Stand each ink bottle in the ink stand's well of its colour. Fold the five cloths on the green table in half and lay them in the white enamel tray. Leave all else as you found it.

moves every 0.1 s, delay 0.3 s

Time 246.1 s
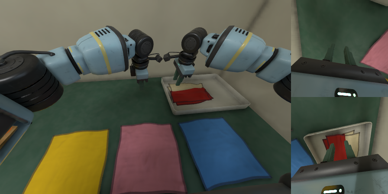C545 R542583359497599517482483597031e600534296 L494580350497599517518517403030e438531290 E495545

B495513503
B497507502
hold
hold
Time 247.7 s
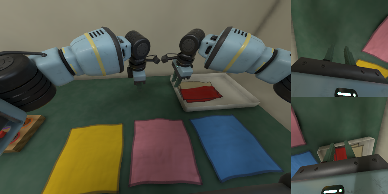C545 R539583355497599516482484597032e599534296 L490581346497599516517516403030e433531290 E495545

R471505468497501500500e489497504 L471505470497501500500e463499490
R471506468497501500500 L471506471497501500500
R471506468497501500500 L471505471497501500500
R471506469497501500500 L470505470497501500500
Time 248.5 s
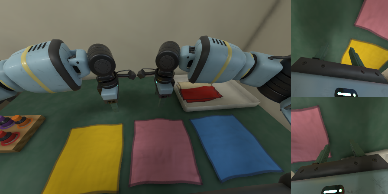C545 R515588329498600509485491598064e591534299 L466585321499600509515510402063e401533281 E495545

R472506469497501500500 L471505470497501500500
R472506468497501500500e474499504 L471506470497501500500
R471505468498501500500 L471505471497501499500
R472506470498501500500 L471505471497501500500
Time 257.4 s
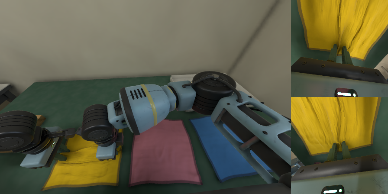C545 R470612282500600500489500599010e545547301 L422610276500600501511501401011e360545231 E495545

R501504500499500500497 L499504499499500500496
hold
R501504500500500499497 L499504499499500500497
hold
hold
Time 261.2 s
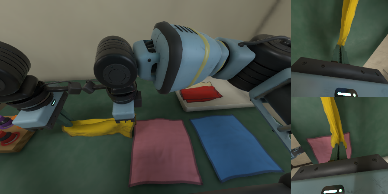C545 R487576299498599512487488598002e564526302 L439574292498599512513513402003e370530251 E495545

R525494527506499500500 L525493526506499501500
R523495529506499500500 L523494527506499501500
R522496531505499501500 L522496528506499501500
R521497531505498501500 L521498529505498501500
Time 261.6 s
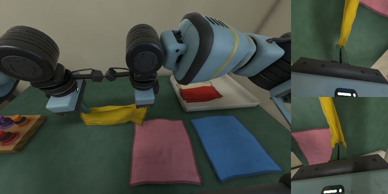C545 R499572311496598521486479597002e577525301 L450570304497598520514521403003e380526263 E495545

R520498532505498501500 L520499529505498501500
R519499533505499501500 L519499529505498500500
R519499533505499501500 L518500530504499500500e523498514
R518499533505498500500 L519500530504499501500e526496514
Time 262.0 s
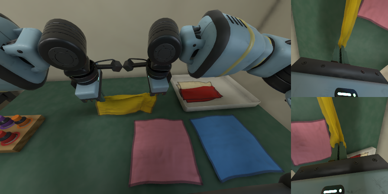C545 R507571323495596527484472595002e587526299 L459568315495596527516528405003e391524272 E495545

R519499533504498500500 L519499530505498501500e526497513
R519499533504499501500 L519500529505498501500
R519499533505499501500e511503496 L519500530505499501500
R519499532505499501500e510501496 L519500530505499501500
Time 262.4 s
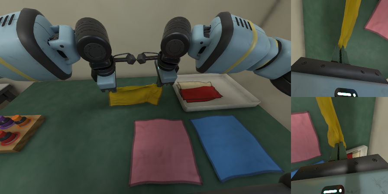C545 R515571338493594533482466592002e593528298 L467568328493594533518533407003e401524279 E495545

R519499532505498501500e508502497 L519499529505498501500
R519499533505498501500 L519499530505498501500
R520499533505499501500 L519500530505498501500
R519498533505499501500 L519500530505498501500
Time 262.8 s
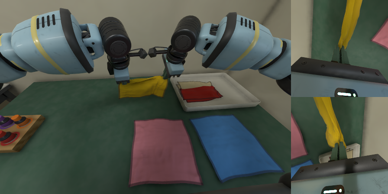C545 R523570352491592539481460590002e597529296 L476568341491592539519540410003e413523284 E495545

R519499533505498501500 L519500530504499501500
R519499532505498500500 L518499529504499501500
R518499530504499500500 L517499527505498501500
R515498525504499501500 L515500524
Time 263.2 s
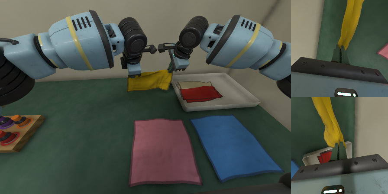C545 R532570367488589544479454586002e599532296 L484567355488589544521546414003e427524288 E495545

R512499521e497499501 L512500519503499500500
R508500515502500500500 L508499513503499500500
R504500509502500500500 L504500508
R503501503 L501502504
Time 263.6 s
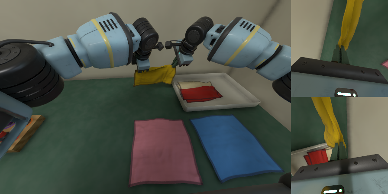C545 R540570381486586549477449583002e599534296 L492567368486586549523551417003e442527289 E495545

hold
hold
hold
hold
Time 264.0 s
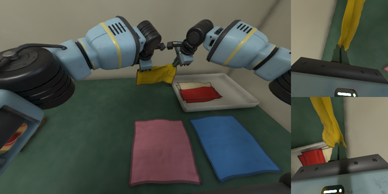C545 R542571384485585551477447582002e598535297 L494568371486585551523553418003e447528290 E495545

hold
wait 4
B500497498
B501491494
B502484489
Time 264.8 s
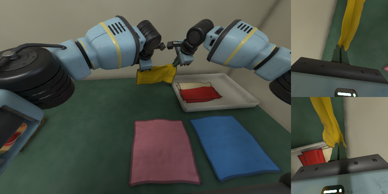C545 R542571384485585551477447582002e598535297 L494568371486585551523553418003e447528290 E495545

B502478485
R502501501 B502473482
B502469479
B502467477
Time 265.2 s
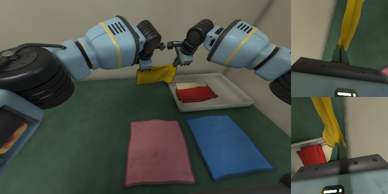C545 R542571384486585551477447582002e597535297 L494568371486585551523552418003e446528289 E495545

B503466477
B503467477
B502469478
B502473481
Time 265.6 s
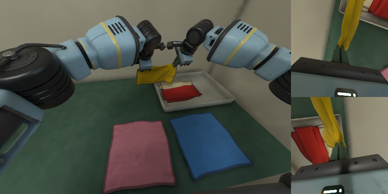C545 R542571384485585551477447582002e595535297 L494568371486585551523552418003e445528289 E495545

B502477484
B502482488
B501489492
B500495496
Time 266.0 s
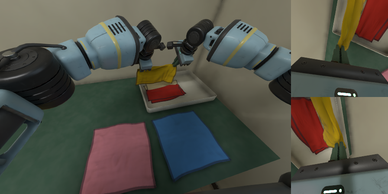C545 R541571385485585551477447582002e596535297 L494568371486585551523553418003e445528289 E495545

hold
hold
hold
hold
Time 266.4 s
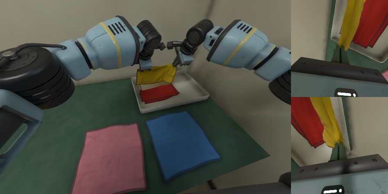C545 R541571385485585551477447582002e598535297 L494568371486585551523553418003e447528290 E495545

hold
hold
hold
R500500500
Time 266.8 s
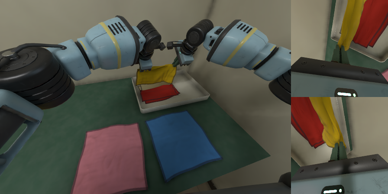C545 R541571384486585551477447582002e598535297 L494568371486585551523553418003e447528290 E495545

hold
hold
hold
hold
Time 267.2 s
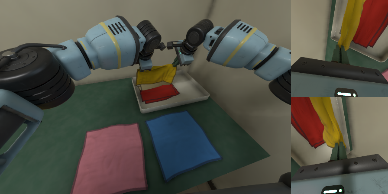C545 R541571384486585551477447582002e598535297 L494568371486585551523553418003e447528290 E495545

hold
hold
R501501501 L501501501
R502503503501500500500 L502503503501500500500
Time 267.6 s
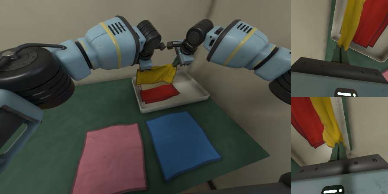C545 R541571384486585551477447582002e598535297 L494568371486585551523553418003e447528290 E495545

R504505506502500501500 L504505505502500501500
R506506508503500501500 L505506507503500501500
R506508508504501501500 L505508509504500501500
R506509508503501500500 L506509508504500501500
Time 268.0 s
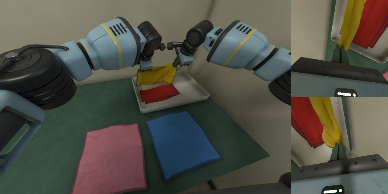C545 R542572385485584551477446581002e598535297 L495569372486585551523553419003e448529290 E495545

R505509505502500500500 L505510505
R504509502 L504510502501500501500
R503510498 L503510498
R502510494 L502510494500500500500
